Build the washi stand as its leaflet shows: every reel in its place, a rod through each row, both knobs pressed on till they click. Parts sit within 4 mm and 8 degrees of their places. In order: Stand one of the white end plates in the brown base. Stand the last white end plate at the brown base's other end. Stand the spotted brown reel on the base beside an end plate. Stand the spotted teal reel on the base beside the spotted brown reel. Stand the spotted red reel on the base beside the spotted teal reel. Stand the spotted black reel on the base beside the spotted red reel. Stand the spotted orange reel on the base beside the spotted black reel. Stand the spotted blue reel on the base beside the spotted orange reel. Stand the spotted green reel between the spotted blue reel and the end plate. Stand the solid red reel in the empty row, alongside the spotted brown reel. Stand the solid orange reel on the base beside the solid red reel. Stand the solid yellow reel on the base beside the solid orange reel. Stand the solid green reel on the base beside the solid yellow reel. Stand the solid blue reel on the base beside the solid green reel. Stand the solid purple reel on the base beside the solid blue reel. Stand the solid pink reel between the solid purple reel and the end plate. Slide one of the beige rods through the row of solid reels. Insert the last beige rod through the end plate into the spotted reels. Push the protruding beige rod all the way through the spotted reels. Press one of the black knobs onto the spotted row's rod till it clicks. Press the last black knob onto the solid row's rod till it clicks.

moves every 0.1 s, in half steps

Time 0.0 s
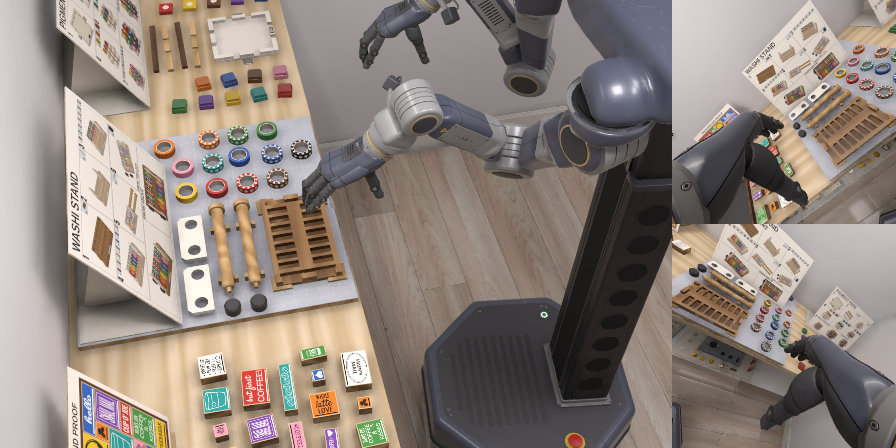C550 R523803612500600500400500494096t515488623i521606624m504606625r487607622l472604602e592814617 L497796516500600500600500506096t515512623i521394624m504394625r487393622l472396602e572797542

R501498498 L501500498
B501496501
B503486503
L502498501 B506473507
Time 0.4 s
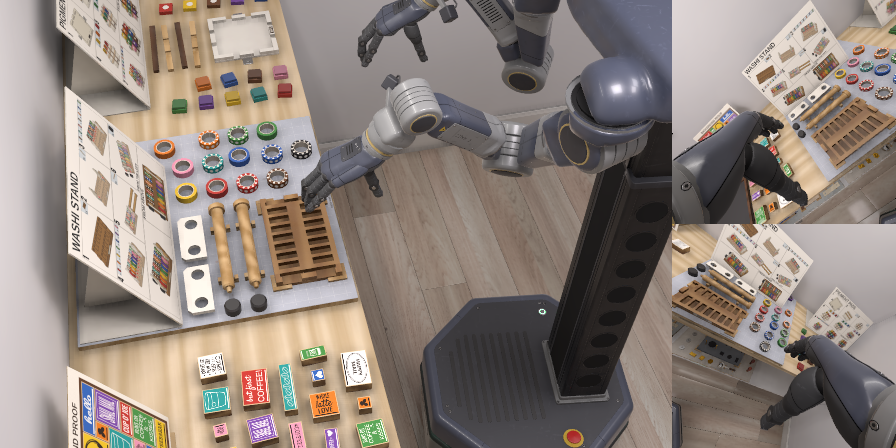C550 R521802614500600501400500494096t515488623i521606624m504606625r487607622l472604602e591814621 L496796518500600500600500507096t515512623i521394624m504394625r487393622l472396602e571797544

R501504508 B508462510
B510453511
B511448512
B512447513
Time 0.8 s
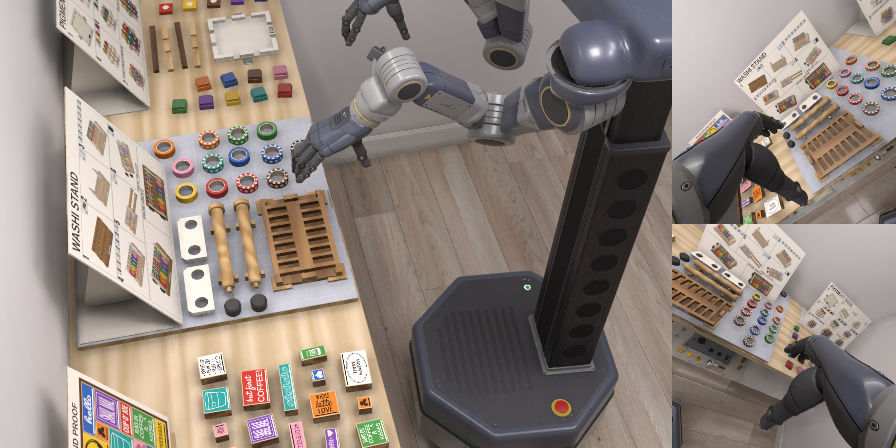C550 R513803633500600500401500490096t515488623i521606624m504606625r487607622l472604602e584814639 L491796537500600500599500510096t515512623i521394624m504394625r487393622l472396602e566797562

B511451512
B510457511
B507467509
B505478505
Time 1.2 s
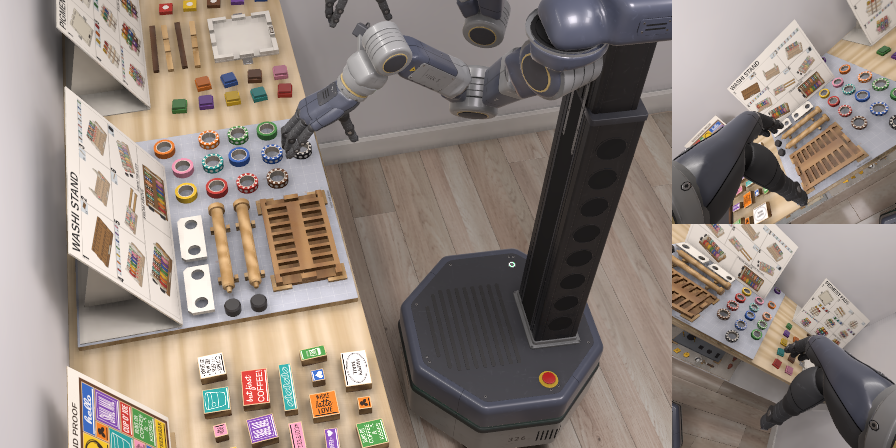C550 R505803648500600500401500487096t515488623i521606624m504606625r487607622l472604602e575814656 L486796550500600499599500513096t515512623i521394624m504394625r487393622l472396602e560797579

hold
hold
hold
hold
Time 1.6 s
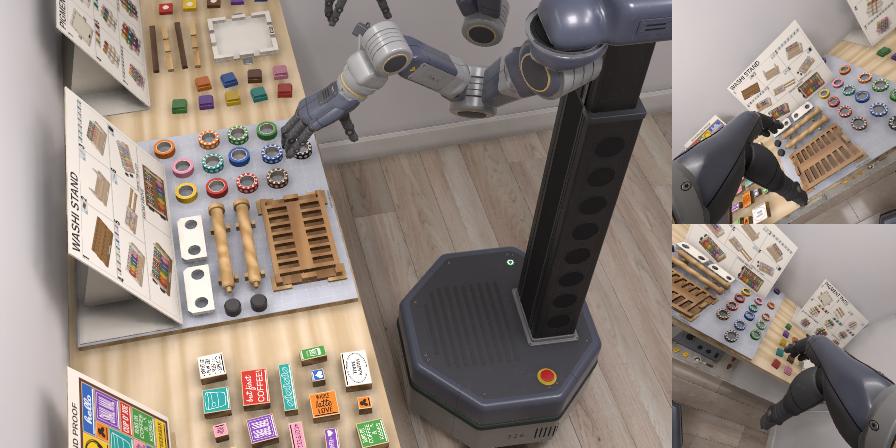C550 R505802647500600500401500487096t515488623i521606624m504606625r487607622l472604602e574814658 L487796549500600500599500513096t515512623i521394624m504394625r487393622l472396602e559797581

hold
hold
hold
hold
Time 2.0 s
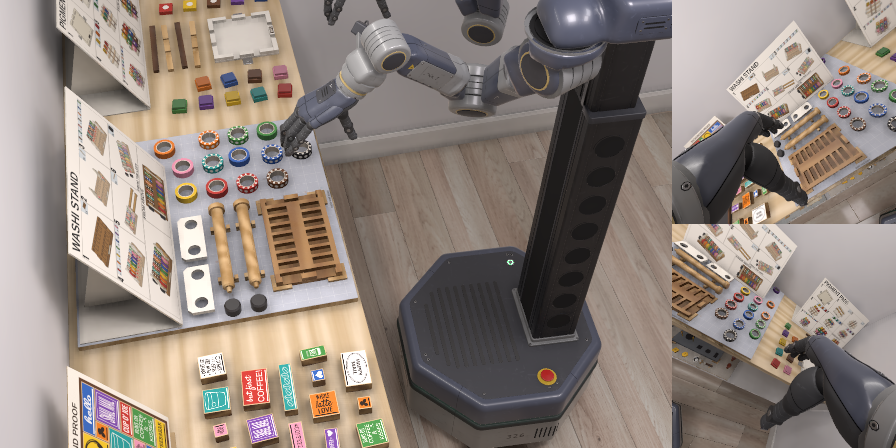C550 R505803648500600500401500487096t515488623i521606624m504606625r487607622l472604602e574814658 L486796551500600500599500513096t515512623i521394624m504394625r487393622l472396602e559797581

hold
hold
R501506498e499506502 L501506498e500506500
R502518501e499518502 L503518500e500518500
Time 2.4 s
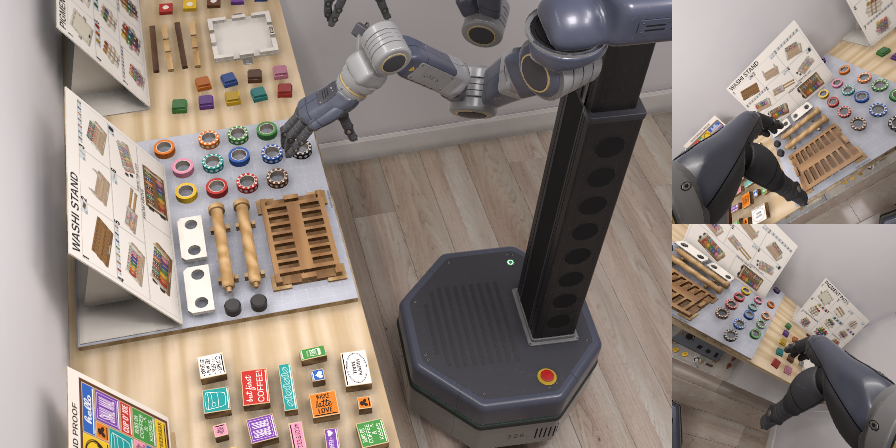C550 R505804648500600500401500487096t515488623i521606624m504606625r487607622l472604602e574814658 L486797550500600500599500513096t515512623i521394624m504394625r487393622l472396602e559797581

R503532500e499532502 L503532500e500532500
R504542498e504542490 L501542498e501542498
R503550497e507548461 L501550498e507548495
R501546498e504544471 L504546498e505544497
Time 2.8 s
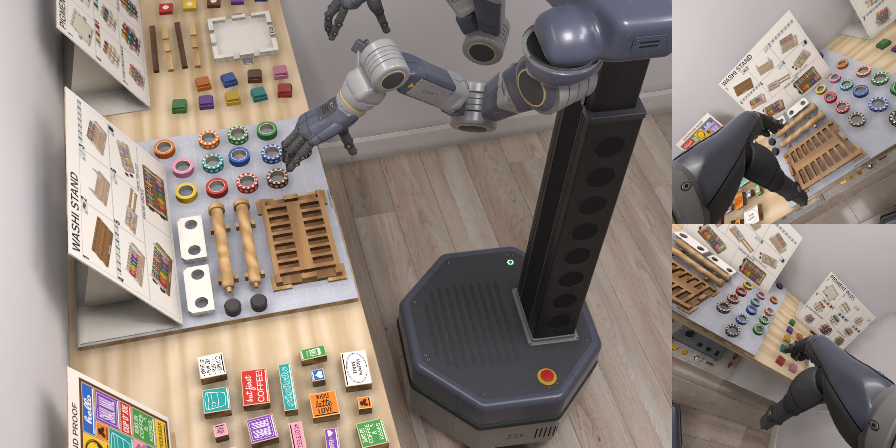C550 R505814648500600500401500487096t515488623i521606624m504606625r487607622l472604602e575823654 L486807551500600500599500513096t515512623i521394624m504394625r487393622l472396602e560806581

R504540498e500540494 L504540498e500540500
R504542498e500542494 L501540498e500540500
R503542500e501542496 L501540498e498542499
R503540500e500540503 L501540498e498540499
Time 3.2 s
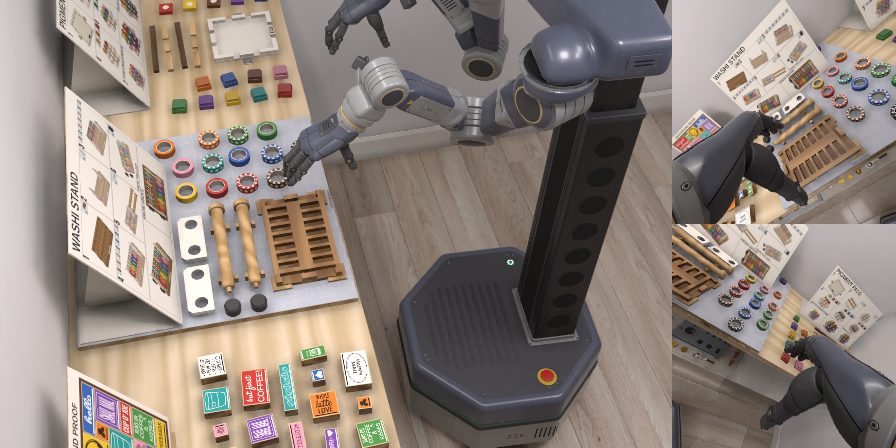C550 R505823648500600500401500487096t515488623i521606624m504606625r487607622l472604602e575833652 L486816550500600500599500513096t515512623i521394624m504394625r487393622l472396602e560815581

R501538498e499540507 L503538500e499540502
R503538497e499540502 L503540500e500540500
R504536498e499538507 L503536500e499538502
R503538500e500538506 L503536497e499538502
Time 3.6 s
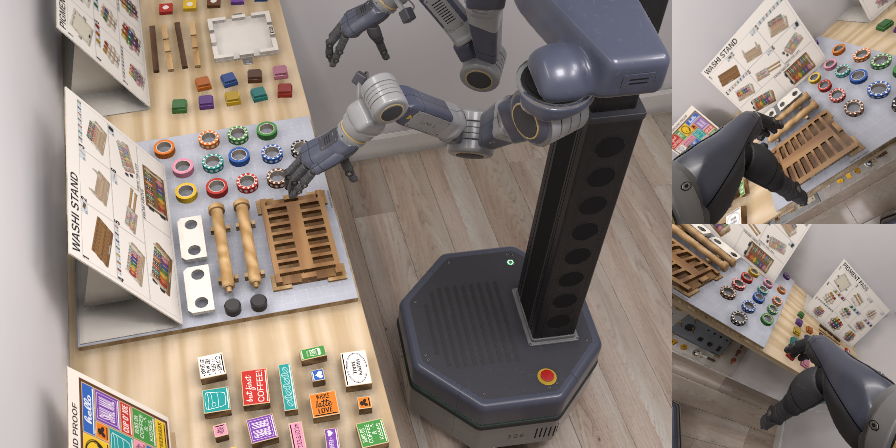C550 R505832648500600500401500487096t515488623i521606624m504606625r487607622l472604602e575841653 L486825551500600500599500513096t515512623i521394624m504394625r487393622l472396602e560824581

R501538498e500540503 L503538497e497538500
R501536498e498538514 L501536498e496538502
R503526500e492532546 L501526498e490532505
R503512500e494518537 L503512500e490518505
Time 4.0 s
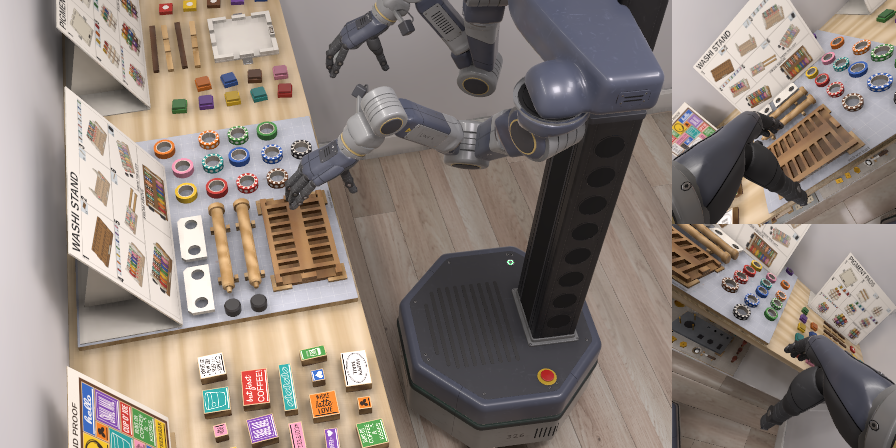C550 R505839648500600500401500487096t515488623i521606624m504606625r487607622l472604602e574850657 L486832550500600500599500513096t515512623i521394624m504394625r487393622l472396602e559832581

hold
hold
L503502497
hold
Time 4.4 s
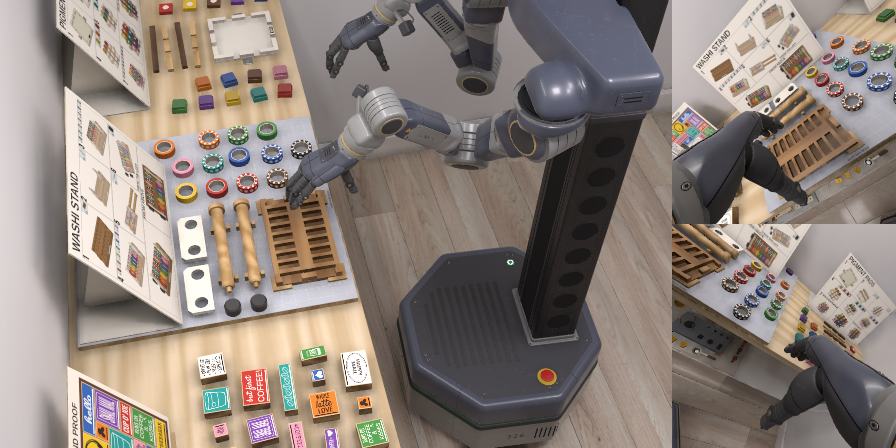C550 R505839648500600500401500487096t515488623i521606624m504606625r487607622l472604602e574850659 L486832550500600500599500513096t515512623i521394624m504394625r487393622l472396602e559833581

hold
Lm500502500
Li498500500m500519499r500511501l500502501
Li496500500m500544485r500542494l502524507
Li495500500m501555462r502563467l506554496
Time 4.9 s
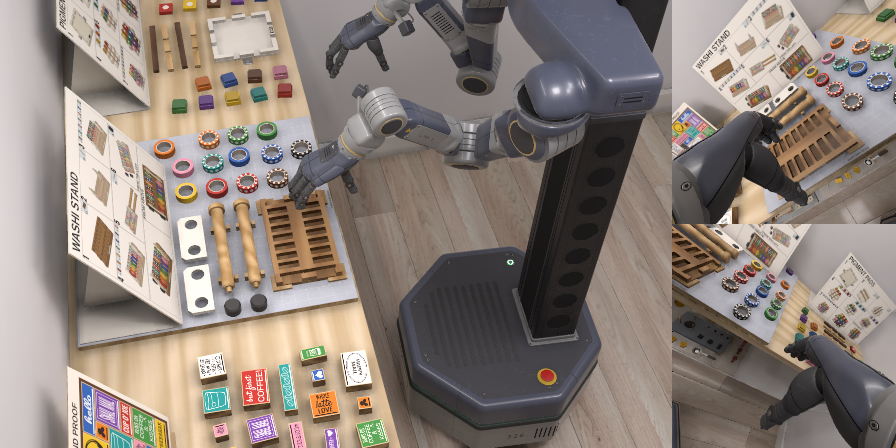C550 R505839648500600500401500487096t515488623i521606624m504606625r487607622l472604602e574850659 L486832551500600500599500513086t515512623i518395624m504428617r487423620l473411608e559833581

Lm502541456r503551448l507561468
Li498500500m502518469l505539455
Lm501504487l501511465
Lm500501494l500499484
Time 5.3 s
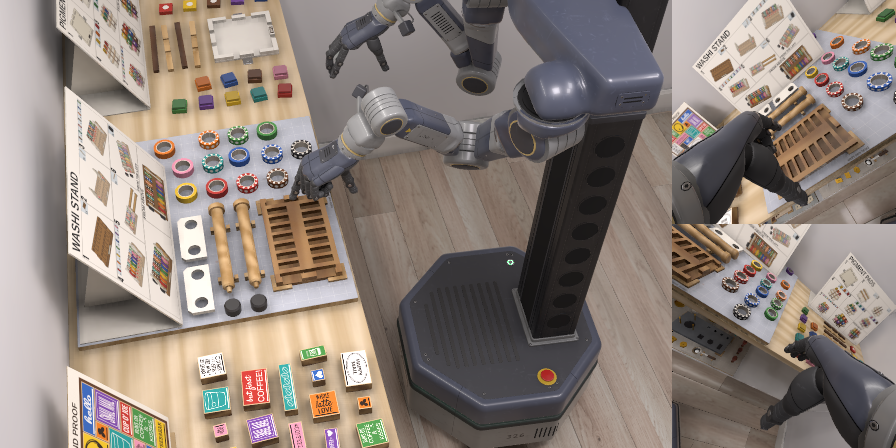C550 R505839648500600500401500487096t515488623i521606624m504606625r487607622l472604602e574850659 L486832551500600500599500513072t515512623i516395624m506456578r490461571l478462564e559833581

Lm500500495r500499495l500499494
Lm500500497l501500497
Ri501500500r500489501l500498501
Ri502500500m501500500r500458494l502476507
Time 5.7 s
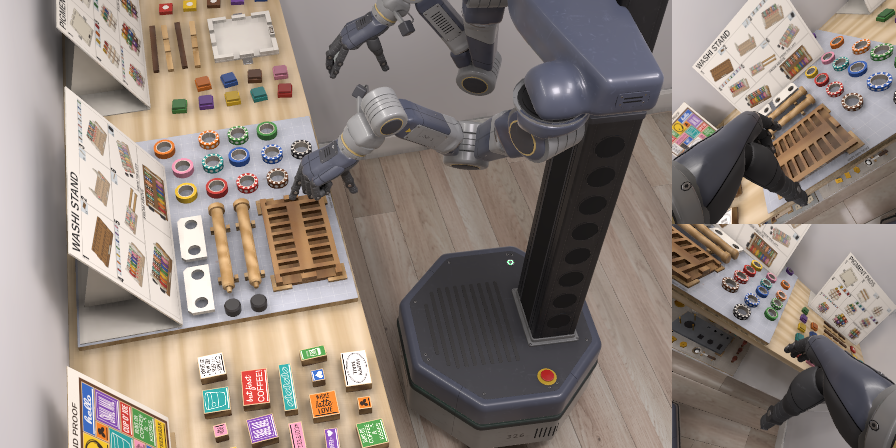C550 R505839648500600500401500487096t515488623i522605624m504606625r487599622l472602603e574850659 L486832551500600500599500513072t515512623i515394624m506456575r490460566l479461560e559833581

Ri502500500m502500500r502437467l506446496
Rm502500500r503449447l507439468
Rr502477457l505461455
Rl501489465
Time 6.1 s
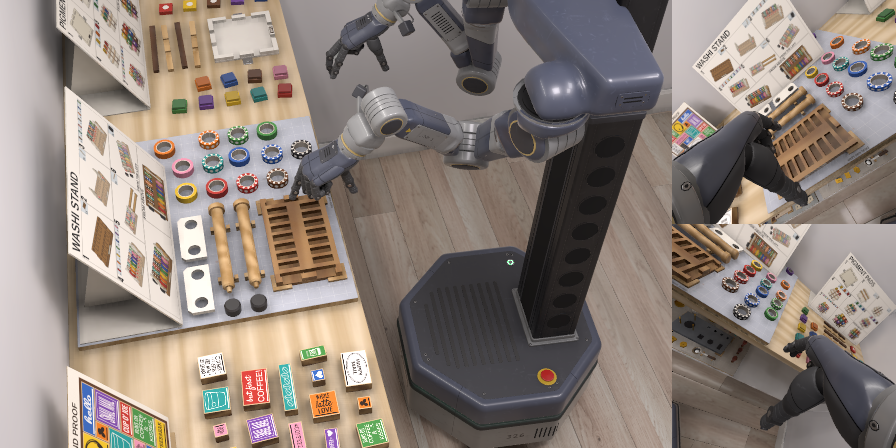C550 R505839648500600500401500487096t515488623i523606624m506606625r490540572l479537570e574850659 L486832551500600500599500513072t515512623i515394624m506456575r490460566l479461560e559833581

Rr500500496l500500486
Rr500500498l500502495
Rr500500498l500501497 L501498498
Rr500500498 L496494502500504503500
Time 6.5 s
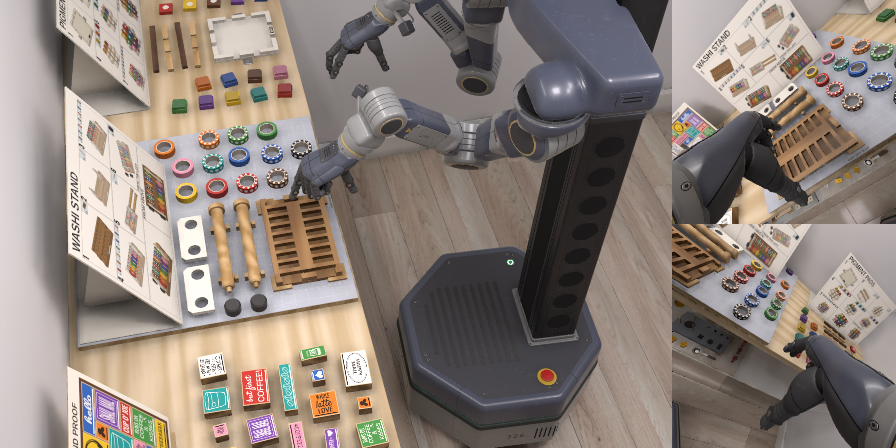C550 R505839648500600500401500487096t515488623i523606624m506606625r490540569l478539561e574850659 L486832551500600500599500513072t515512623i515394624m506456575r490460566l479461560e559833581

Rr500500498 L485486505500508506500e488498495
Rr500500498l501500499 L472476510499512510500e479498490
L466468515499516513500e474498488
Rr500500499 L457460519498520517500e468498482
